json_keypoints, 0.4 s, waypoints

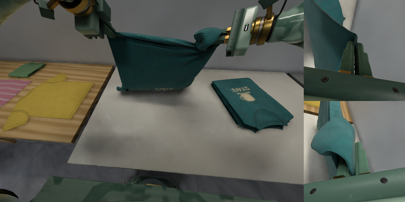R 562 -139 346, 45 83 -34, 74 -13 66, 5. L 551 177 361, 70 -9 -70, 71 1 71, 4. Base. Camera 167 6 487, 62 5 -78, 8 -100 0
{"right": {"points": [508.5, -238.3, 386.8, 552.9, -137.4, 337.6, 571.7, -140.7, 354.4]}, "left": {"points": [466.9, 188.1, 445.8, 559.9, 177.3, 369.8, 543.0, 177.2, 352.9]}, "base": [0.0, 0.0, 0.000]}

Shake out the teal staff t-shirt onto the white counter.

{"right": {"points": [536.8, -239.9, 387.4, 583.2, -139.7, 339.2, 597.9, -142.1, 352.5]}, "left": {"points": [493.8, 189.7, 444.2, 586.0, 179.4, 367.5, 571.8, 179.3, 353.1]}, "base": [-26.3, 1.0, 0.000]}
